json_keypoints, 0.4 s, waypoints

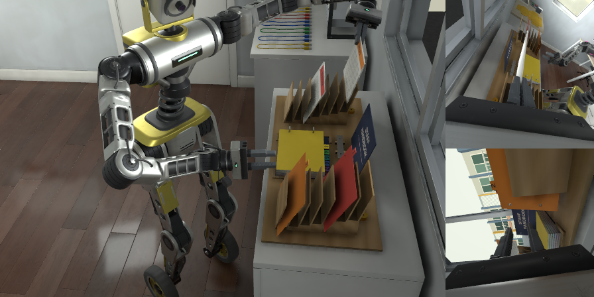R 429 38 976, 71 70 3, 9 -5 -100, 30. L 372 519 1167, 41 -73 -55, -75 -61 26, 3. Base. Camera 1175 -778 1894, -60 51 -62, 67 74 -5
{"right": {"points": [343.4, -46.6, 973.1, 426.4, 39.1, 1001.4, 430.6, 36.7, 951.6]}, "left": {"points": [323.0, 606.3, 1233.0, 363.6, 511.7, 1170.1, 380.9, 526.0, 1164.1]}, "base": [0.0, 0.0, 0.000]}

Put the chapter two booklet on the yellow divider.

{"right": {"points": [346.1, -20.9, 1005.0, 425.6, 53.2, 1061.6, 437.9, 59.9, 1013.5]}, "left": {"points": [376.6, 563.8, 1284.3, 415.4, 468.0, 1222.5, 430.2, 480.0, 1216.4]}}
